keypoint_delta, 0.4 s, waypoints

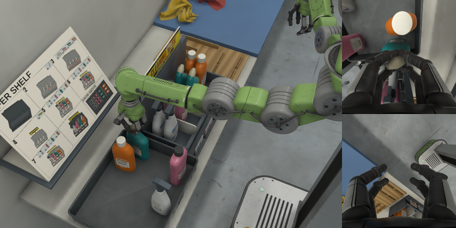R 570 1099 1335, 0 100 0, 33 0 -94, 50, tips 18 -33 146, 18 33 147, -18 33 147, -18 -33 146. L -136 1135 811, 0 100 0, -83 0 55, 0, tips 19 5 146, 18 -7 146, -18 -5 146, -18 6 146. Base. Camera 1311, 0 79 61, 100 0 0

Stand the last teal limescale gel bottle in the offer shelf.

R500500500499500504502500496t500500500i500500500m500500500r500500500 L507470499499501499500501501t500494497i500508496m500510495r500491496 B500500500
